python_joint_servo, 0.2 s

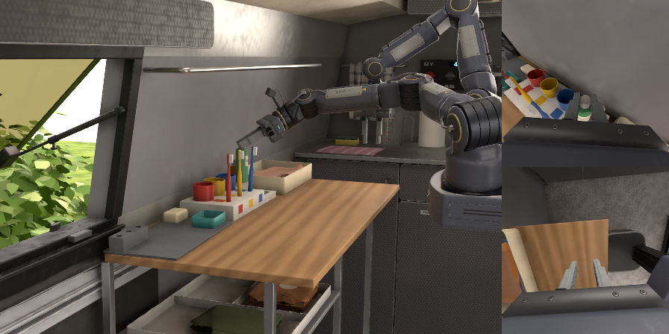R joints 28 16 26 113 -33 56 -74, 392 -284 982, 0 0 -100, -100 0 0, 30. L joints -59 98 -87 62 29 37 58, 709 27 993, 73 46 -50, 53 -85 0, 20. Torso joints 540. Base. Camera 9 1850 1239, 34 -93 -16, -94 -35 0
right.servo_j([0.494, 0.275, 0.446, 1.977, -0.577, 0.973, -1.293])
right.gripper.move(0.030)
left.servo_j([-1.027, 1.712, -1.526, 1.089, 0.499, 0.638, 1.008])
left.gripper.move(0.020)
torso.move(0.540)
base.move(0.000, 0.000, 0.000)

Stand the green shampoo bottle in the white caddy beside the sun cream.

left.servo_j([-0.975, 1.709, -1.531, 1.034, 0.492, 0.640, 1.009])
left.gripper.move(0.015)
